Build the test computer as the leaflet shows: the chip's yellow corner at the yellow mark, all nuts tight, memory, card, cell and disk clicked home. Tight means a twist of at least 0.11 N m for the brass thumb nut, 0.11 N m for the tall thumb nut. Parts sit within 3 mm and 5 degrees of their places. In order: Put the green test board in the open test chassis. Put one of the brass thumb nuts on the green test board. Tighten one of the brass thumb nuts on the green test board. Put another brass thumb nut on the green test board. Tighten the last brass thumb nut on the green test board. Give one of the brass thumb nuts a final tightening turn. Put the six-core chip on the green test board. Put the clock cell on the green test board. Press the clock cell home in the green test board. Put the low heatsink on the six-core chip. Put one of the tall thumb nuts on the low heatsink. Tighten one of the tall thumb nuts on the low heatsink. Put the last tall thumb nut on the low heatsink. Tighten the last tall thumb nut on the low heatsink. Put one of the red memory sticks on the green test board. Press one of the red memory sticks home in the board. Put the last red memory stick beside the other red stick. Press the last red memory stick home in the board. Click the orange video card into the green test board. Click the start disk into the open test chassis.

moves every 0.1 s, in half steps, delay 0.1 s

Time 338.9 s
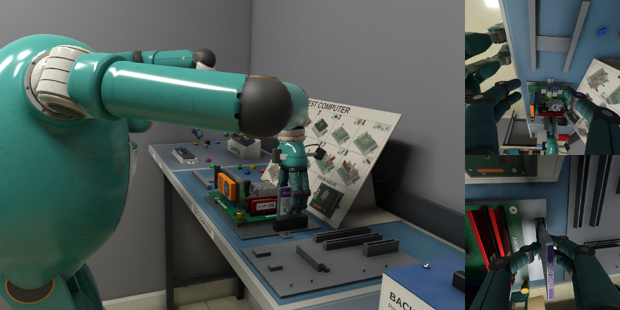C513 R536578460503599489535489407005t500490644i512512646m488512647e513515394 L486552547513593465594500535068t500543645i512458647m488458647e416503607

R498442500t500484500i500513500m500513500
R499440498t500486501
R493442488
R483442471
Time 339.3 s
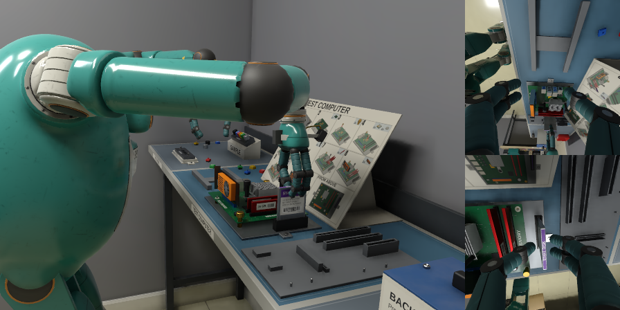C513 R536566460503599489535489407027t500477645i512522646m488521647e513509394 L486552547513593465594500535068t500543645i512458647m488458647e416503607

R468452447t500498500
R458464428
R456474421
R459476426
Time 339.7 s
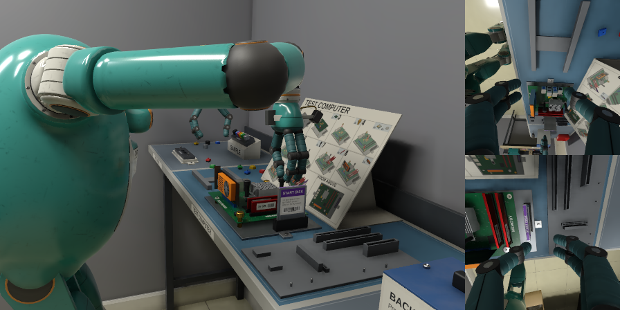C513 R529555449504599489535489407034t500474645i512525646m488525647e508503383 L486552547513593465594500535068t500543645i512458647m488458647e416503607

R464478437
R470482449
R477488461
R484492473
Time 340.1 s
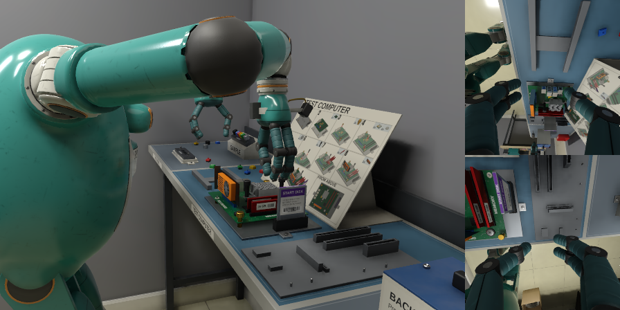C513 R521550434504599489535489407035t500473645i512525646m488525647e498498369 L486552547513593465594500535068t500543645i512458647m488458647e416503607

R493496486
R497498495
hold
hold
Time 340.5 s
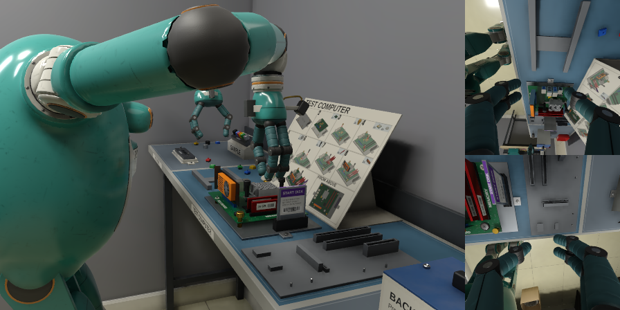C513 R519549430503599489535489407035t500473645i512525646m488525647e495496365 L486552547513593465593500535068t500543645i512458647m488458647e416503607

hold
hold
hold
hold
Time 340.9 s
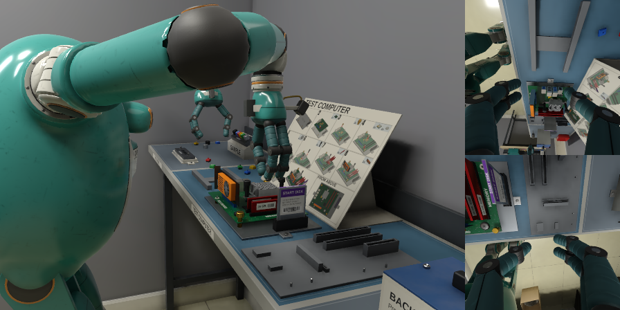C513 R519549430503599489535489407035t500473645i512525646m488525647e495496365 L486552547513593465594500535068t500543645i512458647m488458647e416503607

hold
hold
hold
hold
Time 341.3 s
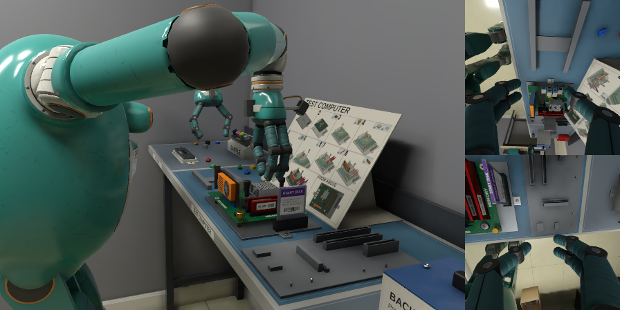C513 R519549430503599489535489407035t500473645i512525646m488525647e495496365 L486552547513593465594500535068t500543645i512458647m488458647e416503607

done
